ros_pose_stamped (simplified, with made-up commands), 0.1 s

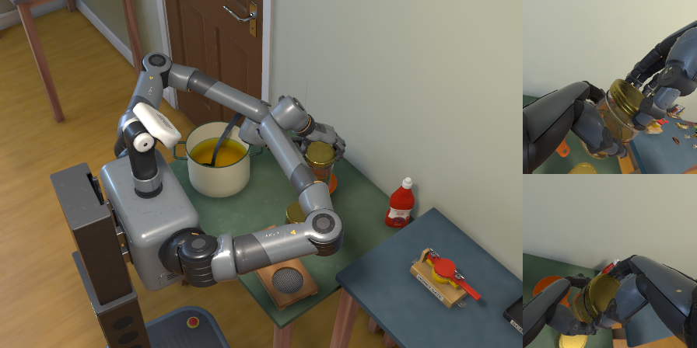R 569 16 356, 1 3 -100, 95 -32 0, 82, tips 17 -2 124, 28 96 125, 6 97 125, -17 92 121. L 569 23 285, 12 -93 -36, -99 -14 4, 88, tips 16 4 123, 29 -103 124, 6 -98 125, -17 -97 121. Base. Camera -177 -966 1644, 32 57 -75, 88 -48 1
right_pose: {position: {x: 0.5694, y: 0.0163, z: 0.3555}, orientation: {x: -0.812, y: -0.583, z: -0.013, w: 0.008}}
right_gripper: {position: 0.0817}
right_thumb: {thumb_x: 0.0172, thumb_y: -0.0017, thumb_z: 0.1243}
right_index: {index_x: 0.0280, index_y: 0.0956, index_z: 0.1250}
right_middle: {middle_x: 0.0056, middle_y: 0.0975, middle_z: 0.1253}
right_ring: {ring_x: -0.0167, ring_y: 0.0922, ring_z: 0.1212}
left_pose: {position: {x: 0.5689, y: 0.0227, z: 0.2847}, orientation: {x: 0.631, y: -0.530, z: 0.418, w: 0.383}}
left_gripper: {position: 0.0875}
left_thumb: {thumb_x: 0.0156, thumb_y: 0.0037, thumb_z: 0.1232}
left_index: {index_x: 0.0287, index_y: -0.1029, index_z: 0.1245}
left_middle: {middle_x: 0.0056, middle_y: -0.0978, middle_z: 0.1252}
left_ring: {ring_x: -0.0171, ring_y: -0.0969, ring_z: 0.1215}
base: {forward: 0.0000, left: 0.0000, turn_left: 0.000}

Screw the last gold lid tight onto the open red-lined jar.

right_pose: {position: {x: 0.5689, y: 0.0160, z: 0.3548}, orientation: {x: -0.920, y: -0.391, z: -0.015, w: 0.009}}
right_gripper: {position: 0.0672}
right_thumb: {thumb_x: 0.0214, thumb_y: 0.0395, thumb_z: 0.1213}
right_index: {index_x: 0.0261, index_y: 0.0685, index_z: 0.1249}
right_middle: {middle_x: 0.0046, middle_y: 0.0814, middle_z: 0.1243}
right_ring: {ring_x: -0.0166, ring_y: 0.0927, ring_z: 0.1212}
left_pose: {position: {x: 0.5684, y: 0.0237, z: 0.2864}, orientation: {x: 0.630, y: -0.529, z: 0.419, w: 0.384}}
left_gripper: {position: 0.0721}
left_thumb: {thumb_x: 0.0233, thumb_y: -0.0473, thumb_z: 0.1173}
left_index: {index_x: 0.0288, index_y: -0.0801, index_z: 0.1284}
left_middle: {middle_x: 0.0046, middle_y: -0.0872, middle_z: 0.1250}
left_ring: {ring_x: -0.0191, ring_y: -0.0917, ring_z: 0.1223}
